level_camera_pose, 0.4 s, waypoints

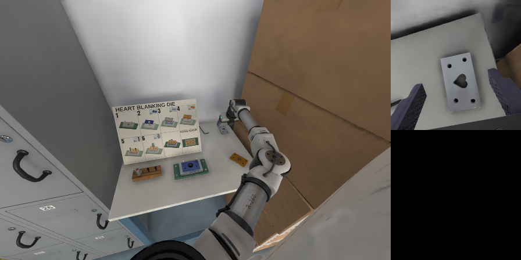R 196 514 705, -10 87 48, 98 2 17, 80. Base. Camera 575, 0 63 78, 100 0 0
R549628426490587548598502517080 B500500500

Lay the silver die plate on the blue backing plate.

R549640428491587549599502516066
